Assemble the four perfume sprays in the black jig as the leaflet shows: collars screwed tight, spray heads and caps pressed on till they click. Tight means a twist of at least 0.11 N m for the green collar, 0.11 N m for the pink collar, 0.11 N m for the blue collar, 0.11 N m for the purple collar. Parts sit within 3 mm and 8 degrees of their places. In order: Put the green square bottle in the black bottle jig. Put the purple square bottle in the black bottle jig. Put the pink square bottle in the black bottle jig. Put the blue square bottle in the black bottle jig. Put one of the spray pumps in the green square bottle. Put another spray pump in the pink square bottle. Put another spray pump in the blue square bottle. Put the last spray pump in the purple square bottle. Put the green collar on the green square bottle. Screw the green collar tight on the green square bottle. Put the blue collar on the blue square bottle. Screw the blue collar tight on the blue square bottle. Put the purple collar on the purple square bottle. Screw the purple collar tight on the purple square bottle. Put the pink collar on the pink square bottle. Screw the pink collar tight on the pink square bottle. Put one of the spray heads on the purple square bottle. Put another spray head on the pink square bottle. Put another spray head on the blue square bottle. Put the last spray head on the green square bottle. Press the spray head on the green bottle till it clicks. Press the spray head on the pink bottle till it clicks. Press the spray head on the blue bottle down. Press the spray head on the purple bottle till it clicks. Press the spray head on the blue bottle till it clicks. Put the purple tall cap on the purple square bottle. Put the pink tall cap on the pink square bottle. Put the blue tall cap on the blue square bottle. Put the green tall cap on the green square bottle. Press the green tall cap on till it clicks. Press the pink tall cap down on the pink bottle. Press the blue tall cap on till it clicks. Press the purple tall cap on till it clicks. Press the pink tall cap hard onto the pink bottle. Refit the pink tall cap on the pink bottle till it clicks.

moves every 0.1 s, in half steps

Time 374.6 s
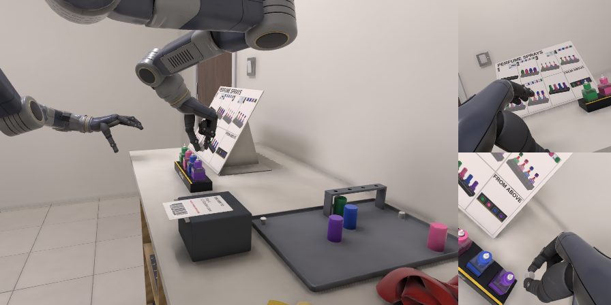C514 R480550453506600502586494550002t515534625i516556626m507545563r490543556l478542551e515478393 L408559523573566484433566468096t515512623i521394624m504394625r487393622l472396602e360530452

R478512525502492501500
R491504509
hold
hold
hold
hold
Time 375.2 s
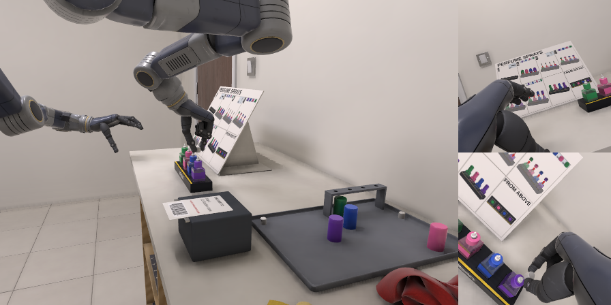C514 R478551456505600503585494552002t515534625i516556626m507545563r490543556l478542551e514480396 L408559523573566484433566468096t515512623i521394624m504394625r487393622l472396602e360530452

hold
R500500496
hold
hold
R501500498
R500504500
